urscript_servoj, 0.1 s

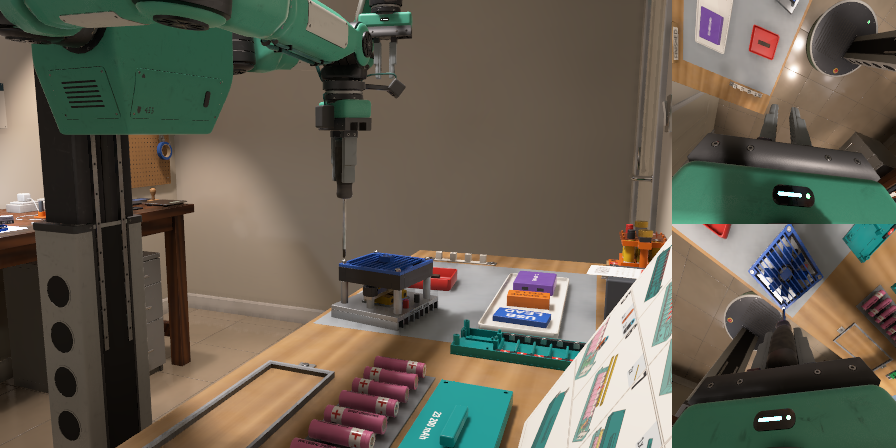R joints 85 18 -94 109 -96 86 -138, 466 19 244, -2 0 -100, 76 -64 -1, 29. L joints 95 73 -71 127 106 -107 -17, 415 341 442, 0 -1 -100, -96 -27 0, 18. Torso joints 795. Base. Camera 877 -852 309, -43 89 -15, 90 44 -1
servoj([1.4810, 0.3116, -1.6375, 1.9041, -1.6704, 1.5040, -2.4138]) # right
rq_move(189) # right
servoj([1.6533, 1.2683, -1.2310, 2.2248, 1.8574, -1.8758, -0.2891]) # left
rq_move(214) # left
set_torso([0.795])
set_base([0.000, 0.000, 0.0000])

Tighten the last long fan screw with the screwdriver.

servoj([1.4719, 0.3110, -1.6436, 1.9046, -1.6887, 1.4956, -2.3763]) # right
rq_move(255) # right
set_base([0.000, 0.000, -0.0002])
